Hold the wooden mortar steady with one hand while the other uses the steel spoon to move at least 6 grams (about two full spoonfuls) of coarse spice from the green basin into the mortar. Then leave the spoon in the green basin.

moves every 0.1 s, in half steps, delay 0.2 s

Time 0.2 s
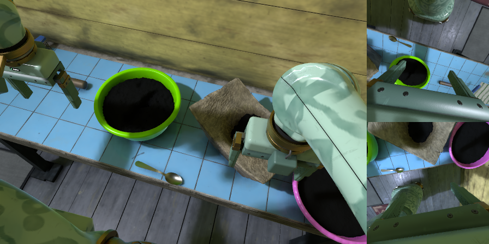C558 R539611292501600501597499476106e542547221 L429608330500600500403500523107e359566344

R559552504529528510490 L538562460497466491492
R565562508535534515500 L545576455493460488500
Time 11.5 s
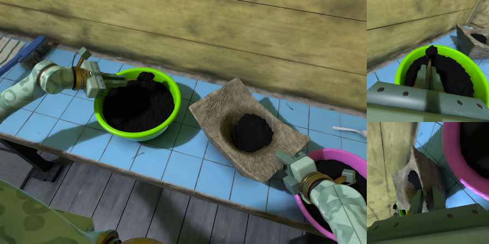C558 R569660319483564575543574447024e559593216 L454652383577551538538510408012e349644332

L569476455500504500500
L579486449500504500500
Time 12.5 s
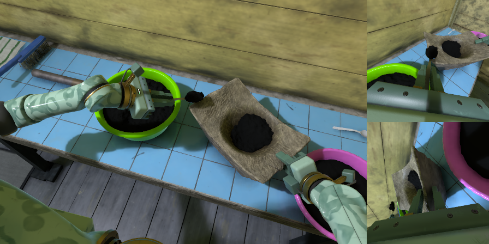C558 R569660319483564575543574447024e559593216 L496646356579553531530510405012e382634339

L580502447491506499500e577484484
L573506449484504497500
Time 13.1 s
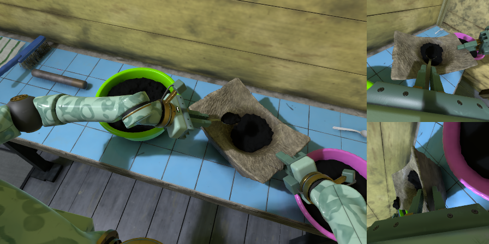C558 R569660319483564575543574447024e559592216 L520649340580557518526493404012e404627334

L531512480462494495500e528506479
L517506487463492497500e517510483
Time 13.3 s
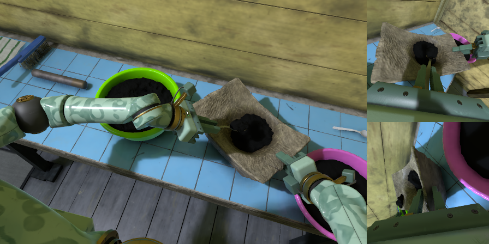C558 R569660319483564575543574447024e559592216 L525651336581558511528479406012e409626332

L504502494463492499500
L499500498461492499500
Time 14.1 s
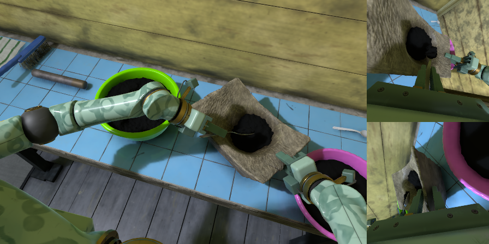C558 R569660319483564575543574447024e559592216 L527653335582557490538435434012e412630328

L500498500465492498500
L499498498465490498500
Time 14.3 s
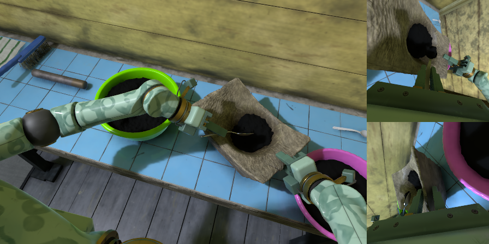C558 R569660319483564575543574447024e559592216 L527653335582554484540424449012e413631326

L499498498468490499500
L500498500474494499500
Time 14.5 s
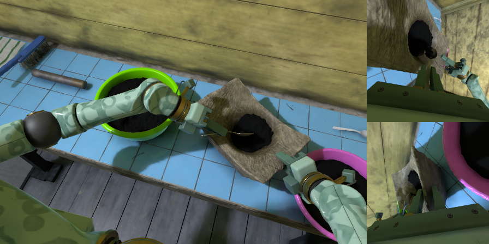C558 R569660319483564575543574447024e559592216 L528653335583552480541418461012e413632325

L500498500483496500500
hold
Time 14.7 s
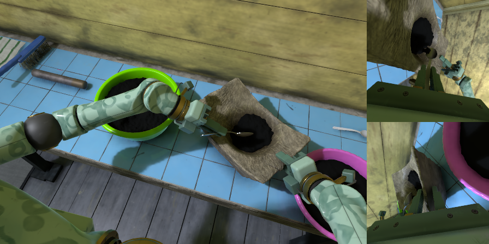C558 R569660319483564575543574447024e559592216 L528652335584550477542415469012e413633325

hold
L500498500500500500500
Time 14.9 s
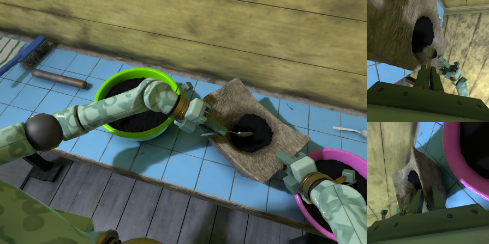C558 R569660319483564575543574447024e559592216 L528652335584549476543413474012e414633324

hold
L497498499
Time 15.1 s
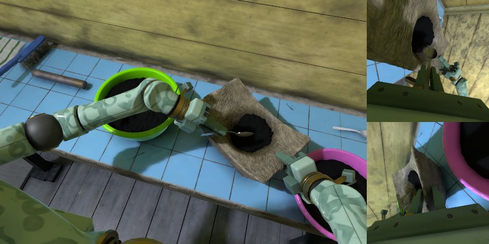C558 R569660319483564575543574447024e559592216 L528652335584549476543413474012e414633324

L491492503507502502500
L480486510514506503500
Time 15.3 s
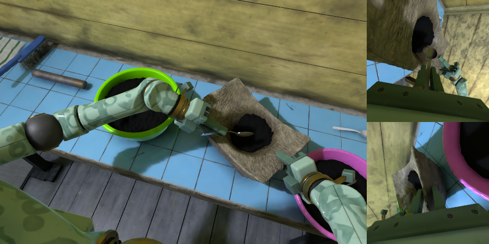C558 R569660319483564575543574447024e559592216 L528652335584549476543413474012e414633324

L469476514522510507500
L460468519527512509500
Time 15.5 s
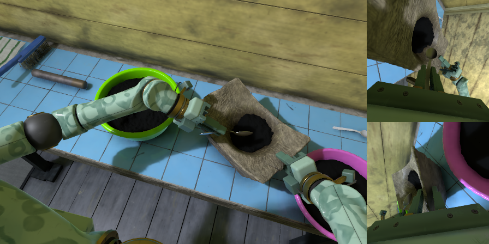C558 R569660319483564575543574447024e559592216 L526651336583551477543415469012e412632326

L455464523531512510500
L453464522533512509500
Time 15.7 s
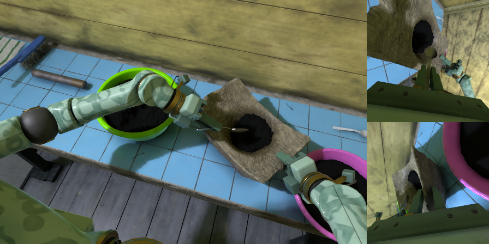C558 R569660319483564575543574447024e559592216 L522648338580556479545420459012e409629330

L449468523531514510500
L445472525532514512500
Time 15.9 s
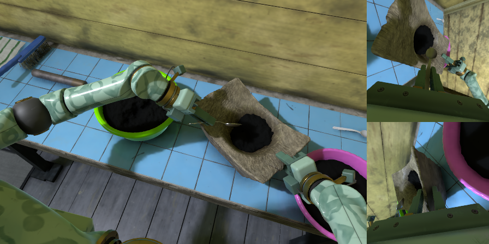C558 R569660319483564575543574447024e559592216 L518645340578560482545426450012e407627333

L437478526532514512500
L431484526532516512500
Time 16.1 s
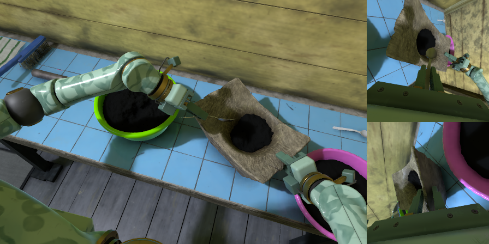C558 R569660319483564575543574447024e559593216 L512642343575565486545435439012e403623337

L424492526532516512500
L422494525532516512500
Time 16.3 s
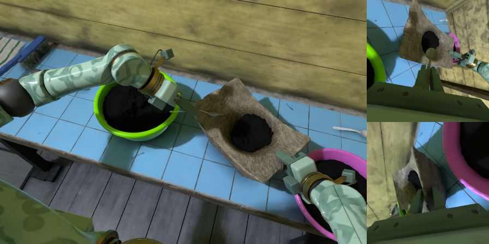C558 R569660319483563575543574447024e559593216 L505640345571569490544445429012e398619341

L422496525530516512500e437480521
L421498528530516512500
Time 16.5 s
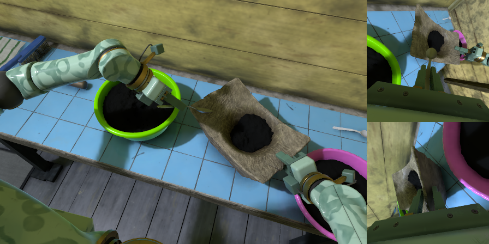C558 R569660319483563575543574447023e559593216 L494639349567574496540459418012e387615346

L419500528532516512500
L415500530532516512500
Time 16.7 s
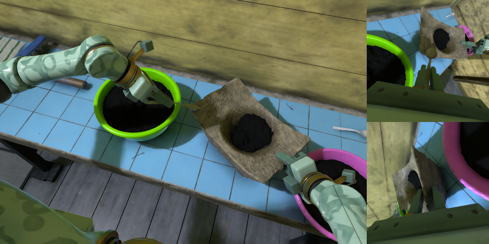C558 R569660319483563575543574447023e559593216 L486639352564577501537471412012e381613348

L409510532530516512500
L404522534528516511500
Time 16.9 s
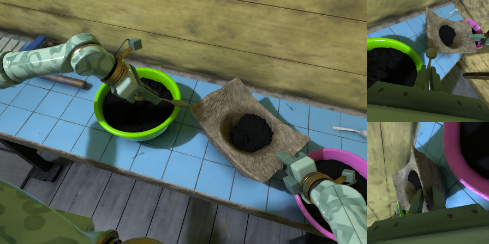C558 R569660319483564575543574447023e559593216 L479639355562578506534480408012e377612349

L399532533526514512500
L403538532523512511500
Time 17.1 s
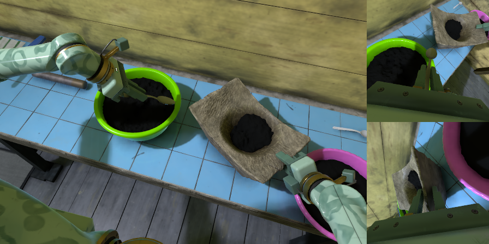C558 R569660319483563575543574447023e559593216 L466641359558580512527495404012e363609349

L418550531521512509500
L434562524515510511500
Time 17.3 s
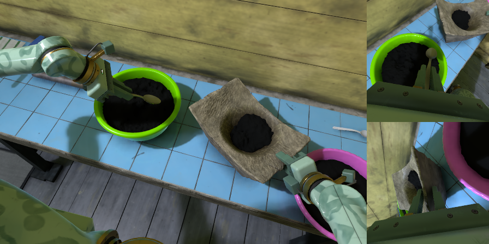C558 R569660319483564575543574447023e559593216 L455645363556581517523505403012e353609348

L465570515508506510500
L496572508502502510500
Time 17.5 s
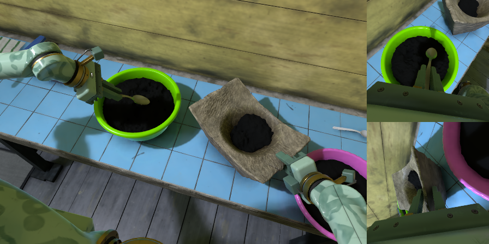C558 R569660319483564575543574447023e559593216 L448652366554582519518511402012e347611346

L518554504498500511500
L530532506500498511500
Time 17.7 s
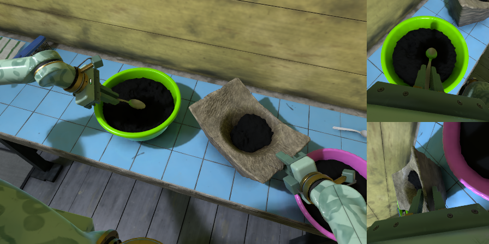C558 R569660319483564575543574447023e559593216 L447658367552583520517513402012e347613346

L534522506499498509500
L537520508498500507500
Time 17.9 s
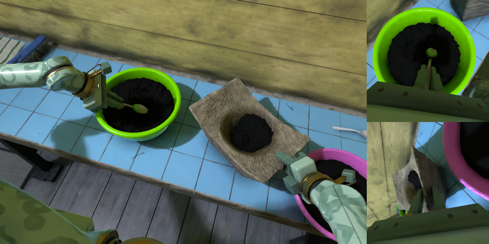C558 R569660319483564575543574447023e559593216 L450664367548586519516513402012e351615346

L537520508500500504500
L536520506500500504500
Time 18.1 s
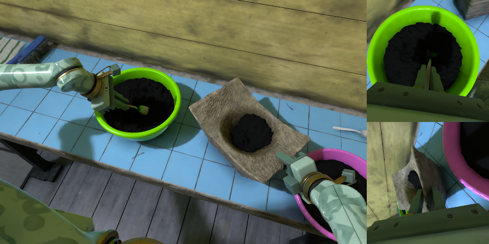C558 R569660319483564575543574447023e559593216 L455667368545588519516513402012e359615348

L532522505501500497500
L526520505502500489500
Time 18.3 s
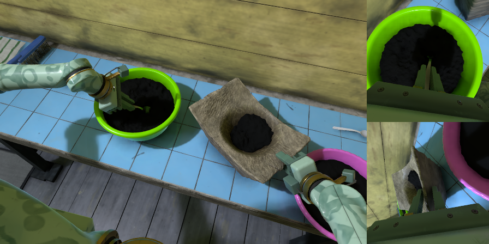C558 R569660319483564575543574447023e559593216 L459669369543588518516513402012e364616348

L514514503504500477500
L504504500506500470500
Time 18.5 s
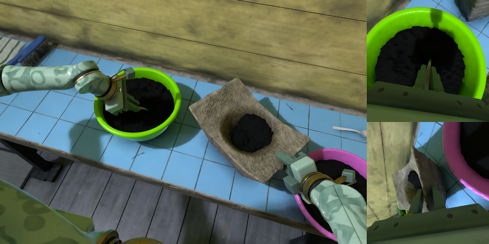C558 R569660319483564575543574447023e559593216 L461671370545587519516513402012e365617348

L496496500508500465500
L491492499509500462500
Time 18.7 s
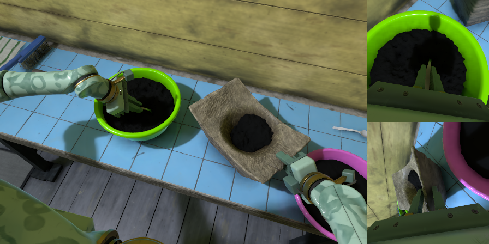C558 R569660319483564575543574447023e559593216 L462673370555581521518513402012e361624345

L491486499509500462500
L491478499508500465500
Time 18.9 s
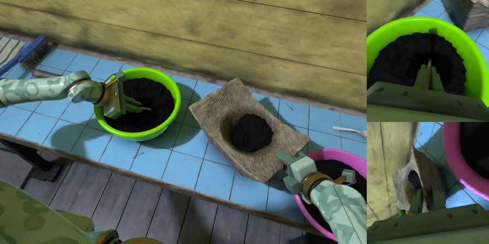C558 R569660319483564575543574447023e559593216 L462672370566572523520513403012e355629342

L493460498506500470500
L493446498506500476500
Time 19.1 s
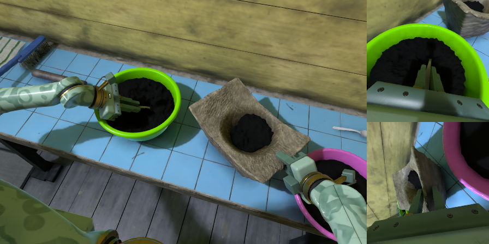C558 R569660319483564575543574447023e559593216 L461670370573564525521513403012e352631340

L492448496504500483500
L492462496502500489500
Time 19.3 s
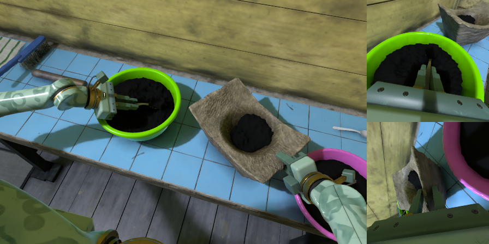C558 R569660319483564575543574447023e559593216 L460664370580554526523513404012e346634337

L496480500
hold
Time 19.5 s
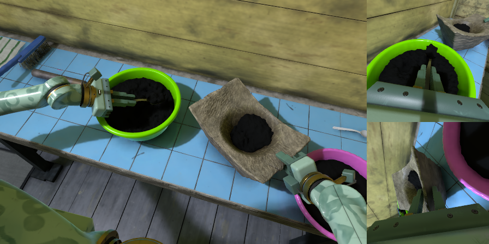C558 R569660319483564575543574447023e559593216 L459659369582550527523513404012e344634337

L500498500
hold
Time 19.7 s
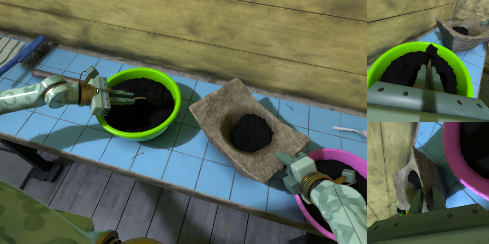C558 R569660319483564575543574447023e559593216 L459659369583549527523513404012e344634337

hold
L509482495
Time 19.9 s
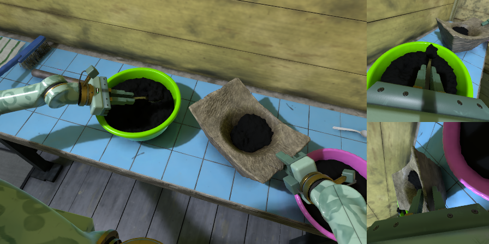C558 R569660319483564575543574447023e559593216 L459659369583549527523513404012e344634337

L521464488
L532456484e526484518
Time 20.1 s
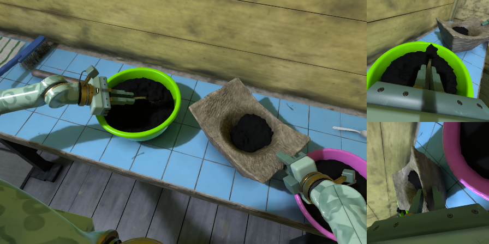C558 R569660319483564575543574447023e559593216 L460657369583550527523513404012e345634337

L540456481e535482519
L554462473
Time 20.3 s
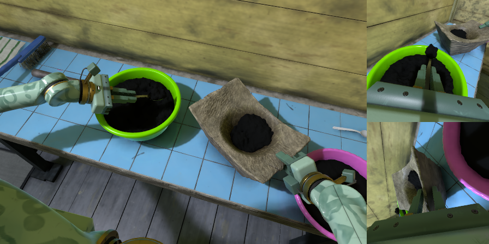C558 R569660319483564575543574447023e559593216 L462654368583550527523513404012e346633338

L568472466
L579486460500500500500
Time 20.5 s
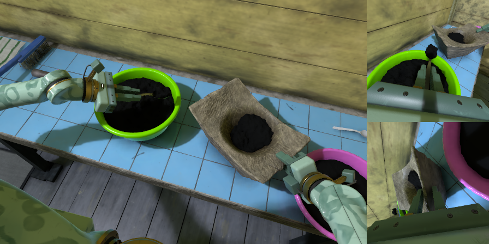C558 R569660319483564575543574447023e559592216 L469648365583550527523513404012e353631341

L584494456501502502500
L586496455
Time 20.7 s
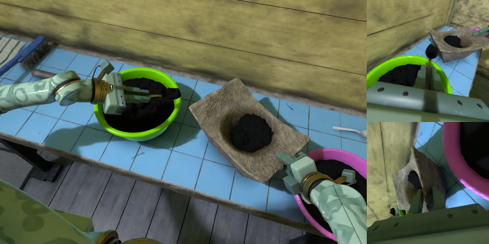C558 R569660319483564575543574447023e559592216 L475647362583550527523513404012e357631341

L584496456499500503500
L584496456
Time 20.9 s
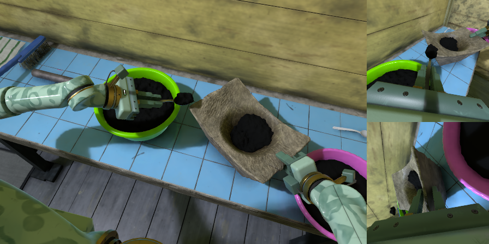C558 R569660319483564575543574447023e559592216 L487647355582551526522514403012e371632342

L586498455498500501500e588492489
L582500457494500500500
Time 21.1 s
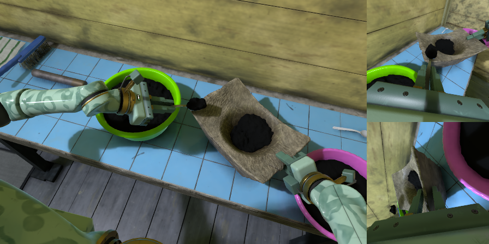C558 R569660319483564575543574447023e559592216 L494647352582552526522513403012e376632341

L576504459489500500500
L570508463480498499500
